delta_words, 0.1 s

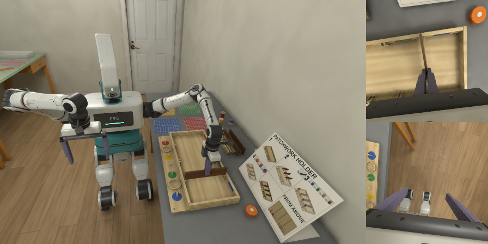R -355 578 586, 0 100 0, -96 0 -28, 128. L 177 734 685, -1 100 0, 22 0 -98, 5. Base. Camera 803, 4 53 84, 100 -7 0

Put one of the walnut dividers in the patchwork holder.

L down 4 close 4 B500500500
